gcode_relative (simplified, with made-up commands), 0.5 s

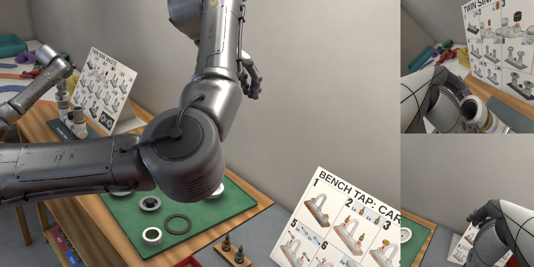R 668 -140 489, 0 0 -100, 100 0 0, 104, tips 9 -10 133, 25 112 135, 7 113 135, -11 113 131. L 404 747 157, 0 1 -100, -20 -98 0, 49, tips 13 -17 134, 26 -83 135, 6 -82 135, -12 -47 60. Base. Camera 239 -785 843, 42 75 -51, 88 -46 5

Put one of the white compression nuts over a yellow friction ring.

T2 G91 G1 X-0.5 Y-0.3 Z-13.3 A0.0 B0.0 C0.0 S34.5
T2 M100 (middle) 1.0 -0.6 0.7
